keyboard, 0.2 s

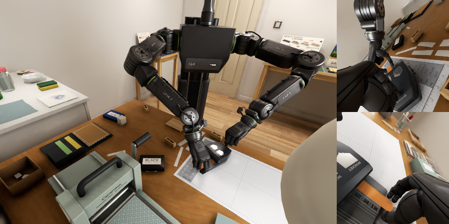R 143 503 417, 0 100 0, 44 0 -90, 24, tips 13 21 105, 20 57 105, 6 58 105, -8 34 55, -18 33 50. L 271 473 509, -17 98 -9, 86 20 48, 0, tips 18 -37 67, 15 -37 104, 5 -37 63, -9 -34 55, -19 -32 50. Base. Camera 520, 2 53 85, 100 -4 0

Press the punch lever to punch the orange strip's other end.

R> x10 thumb 0 5 0 index 0 -5 0 middle 0 -6 0 L> a2 r23 s1
